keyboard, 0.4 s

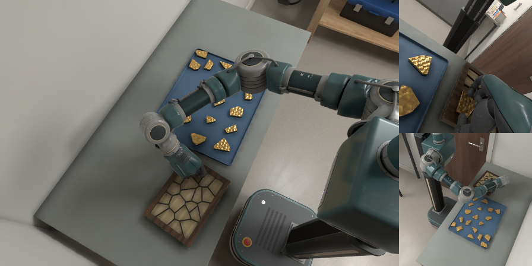R -26 875 278, 0 100 0, 80 0 -60, 24, tips 17 21 107, 17 74 108, 7 45 63, -10 42 56, -22 42 51. Base. Camera 1759, 0 91 42, 100 0 0

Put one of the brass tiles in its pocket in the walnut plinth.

> r16 w6 e2 z3 thumb -1 -13 3 index -3 15 4 ring 0 -2 0
